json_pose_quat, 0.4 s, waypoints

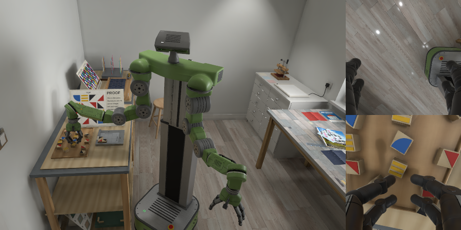R 346 -569 76, 10 0 -99, -78 62 -8, 22, tips 18 -19 146, 18 19 146, -18 19 147, -18 -19 147. L 347 532 141, 0 0 -100, 0 -100 0, 126, tips 18 74 147, 18 -74 147, -18 -74 147, -18 74 147. Base. Camera 1139 673 1094, -74 -44 -50, -53 84 5
{"right": {"position": [0.346, -0.569, 0.076], "rotation": [0.046, -0.433, 0.900, -0.023], "gripper": 0.022, "thumb": [0.018, -0.019, 0.146], "index": [0.018, 0.019, 0.146], "middle": [-0.018, 0.019, 0.147], "ring": [-0.018, -0.019, 0.147]}, "left": {"position": [0.347, 0.532, 0.141], "rotation": [0.001, 1.000, 0.000, -0.001], "gripper": 0.126, "thumb": [0.018, 0.074, 0.147], "index": [0.018, -0.074, 0.147], "middle": [-0.018, -0.074, 0.147], "ring": [-0.018, 0.074, 0.147]}, "base": [0.000, 0.000, 0.000]}

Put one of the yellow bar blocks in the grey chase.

{"right": {"position": [0.403, -0.595, 0.078], "rotation": [0.003, -0.344, 0.939, -0.001], "middle": [-0.018, 0.019, 0.146], "ring": [-0.018, -0.019, 0.146]}, "left": {"position": [0.346, 0.532, 0.141]}}
